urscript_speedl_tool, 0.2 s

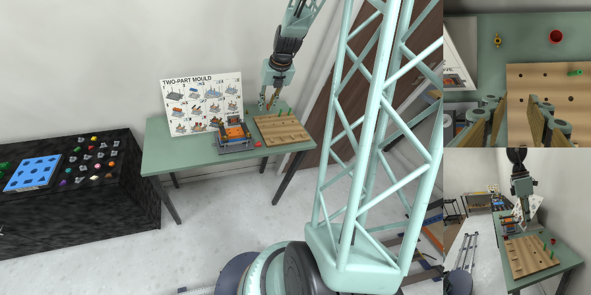R 231 569 766, -1 98 18, 100 1 3, 34. Camera 726, 0 76 64, 100 0 0

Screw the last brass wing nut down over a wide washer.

speedl(in_tool([0.213, -0.076, 0.046, 0.15, 0.20, -0.63]), a=5)
rq_move(206)
